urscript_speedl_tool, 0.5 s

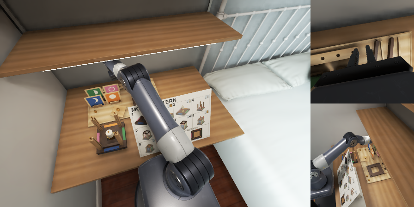R -241 647 713, 6 93 36, 91 -20 36, 24. Base. Camera 735, 0 80 60, 100 0 0

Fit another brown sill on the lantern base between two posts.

speedl(in_tool([-0.063, 0.073, 0.019, 0.21, -0.47, 0.49]), a=5)
rq_move(200)
set_base([0.000, 0.000, 0.000])
